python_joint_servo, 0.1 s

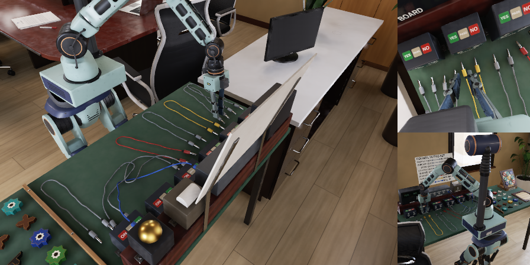R joints -49 46 -20 94 13 35 31, 518 300 82, 17 -2 -98, -10 -100 0, 22. Torso joints 384. Base. Camera 1016 -535 833, -43 60 -67, 79 61 3
arm.servo_j([-0.858, 0.798, -0.350, 1.640, 0.226, 0.613, 0.546])
arm.gripper.move(0.022)
torso.move(0.384)
base.move(0.000, 0.000, 0.000)

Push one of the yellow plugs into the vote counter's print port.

arm.servo_j([-0.853, 0.813, -0.335, 1.660, 0.229, 0.575, 0.532])
